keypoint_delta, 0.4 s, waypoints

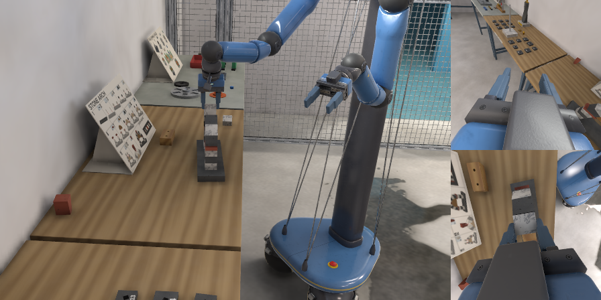R -39 564 1580, -1 97 26, 100 0 6, 43. L 289 430 1231, -60 37 -71, -77 0 64, 62. Base. Camera 796, 1 43 90, 100 -3 0

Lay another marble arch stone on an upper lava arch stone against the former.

R500501500481499499519499501 L500500500 B500500500
